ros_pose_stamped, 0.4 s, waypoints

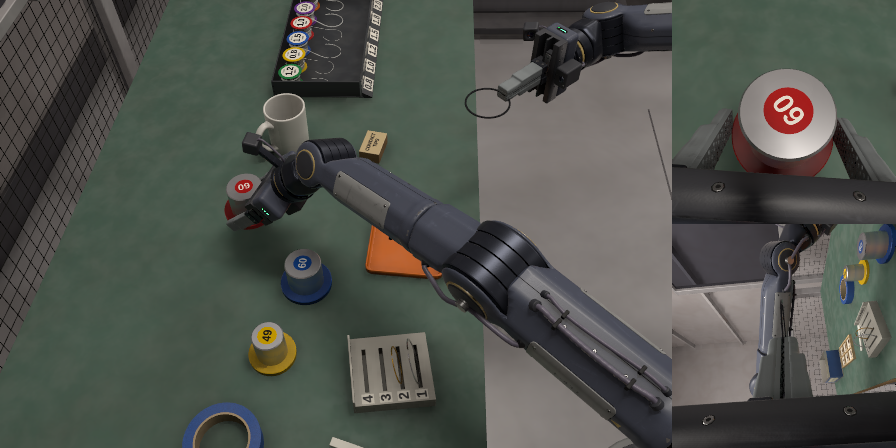R 612 -114 248, 12 99 0, 0 0 -100, 1. L 853 237 97, 67 26 -70, 36 -93 0, 85. Camera 175 588 938, 50 -39 -78, -69 -72 -8
right_pose: {position: {x: 0.6124, y: -0.1144, z: 0.2485}, orientation: {x: -0.706, y: 0.043, z: -0.042, w: 0.706}}
right_gripper: {position: 0.0008}
left_pose: {position: {x: 0.8533, y: 0.2368, z: 0.0973}, orientation: {x: -0.906, y: -0.171, z: -0.381, w: 0.071}}
left_gripper: {position: 0.0854}

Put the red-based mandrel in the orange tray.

right_pose: {position: {x: 0.6124, y: -0.1142, z: 0.2485}, orientation: {x: -0.706, y: 0.043, z: -0.042, w: 0.706}}
right_gripper: {position: 0.0005}
left_pose: {position: {x: 0.7792, y: 0.1875, z: 0.1277}, orientation: {x: -0.920, y: 0.038, z: -0.391, w: -0.015}}
left_gripper: {position: 0.0755}
